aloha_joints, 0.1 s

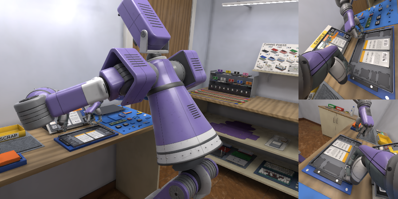R joints 85 15 -65 71 92 -78 -41, 470 44 835, -30 -5 -95, -3 100 -4, 2, tips 18 33 107, 18 58 108, 6 43 67, -10 41 60. L joints 63 70 -49 115 75 -51 -8, 460 239 863, -1 1 -100, -71 71 2, 0, tips 21 -44 80, 17 -49 125, 7 -43 74, -10 -40 66. Torso joints 415. Base. Camera -536 728 1316, 64 -72 -25, -74 -67 5
[1.099, 1.226, -0.848, 2.003, 1.318, -0.887, -0.139, 0.00, 0.021, -0.044, 0.080, 0.017, -0.049, 0.125, 0.007, -0.043, 0.074, -0.010, -0.040, 0.066, 1.487, 0.267, -1.137, 1.240, 1.599, -1.364, -0.707, 0.03, 0.018, 0.033, 0.107, 0.018, 0.058, 0.108, 0.006, 0.043, 0.067, -0.010, 0.041, 0.060, 0.415, 0.000, 0.000, 0.000]

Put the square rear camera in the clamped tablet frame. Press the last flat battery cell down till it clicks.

[1.103, 1.233, -0.842, 1.979, 1.347, -0.888, -0.176, 0.00, 0.022, -0.044, 0.080, 0.017, -0.048, 0.125, 0.007, -0.043, 0.074, -0.009, -0.041, 0.066, 1.506, 0.176, -1.140, 1.072, 1.601, -1.369, -0.776, 0.00, 0.018, 0.036, 0.105, 0.019, 0.054, 0.106, 0.006, 0.043, 0.067, -0.010, 0.041, 0.060, 0.415, 0.000, 0.000, 0.000]
